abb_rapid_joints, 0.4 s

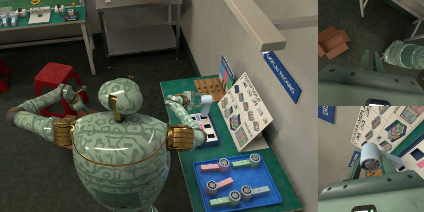R joints 40 19 -43 76 4 -117 -1, 585 -357 216, 46 -84 -31, -66 -9 -75, 57. L joints 66 71 -77 105 -108 67 -49, 454 316 213, 22 -37 -90, -87 -50 0, 14. Torso joints 422. Base. Camera -739 -244 1489, 70 8 -71, 9 -100 -2
T_ROB_R: MoveAbsJ [39.9,19.4,-42.8,76.5,3.9,-117.5,-1.2], vmax, fine, tool0;
T_ROB_R: g_MoveTo 56.6;
T_ROB_L: MoveAbsJ [65.5,71.1,-76.6,105.3,-108.0,66.9,-48.7], vmax, fine, tool0;
T_ROB_L: g_MoveTo 13.8;
Set_torso [421.8];
Set_base [0.0,0.0,0.0];

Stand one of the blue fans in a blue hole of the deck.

T_ROB_R: MoveAbsJ [44.6,16.1,-47.1,63.0,0.8,-109.8,0.5], vmax, fine, tool0;
T_ROB_R: g_MoveTo 46.7;
T_ROB_L: MoveAbsJ [65.5,71.2,-76.6,105.3,-107.9,66.8,-48.8], vmax, fine, tool0;
Set_base [-0.1,-0.1,0.0];
